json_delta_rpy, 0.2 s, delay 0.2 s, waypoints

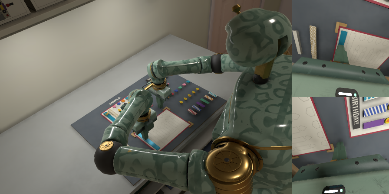R 499 -174 18, 0 0 -100, 97 -26 0, 0. L 461 26 30, 0 -1 -100, -26 -96 1, 0. Base. Camera 35 591 893, 43 -60 -67, -85 -51 -8

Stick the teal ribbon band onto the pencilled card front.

{"right": {"position": {"x": -0.1, "y": 0.1, "z": -6.0}, "rotation": {"roll": 0.0, "pitch": 0.4, "yaw": 0.0}}, "left": {"position": {"x": 0.0, "y": 0.0, "z": -12.0}, "rotation": {"roll": 0.5, "pitch": 0.5, "yaw": -0.1}}, "base": {"forward": 0.1, "left": 0.1, "turn_left": 0.0}}
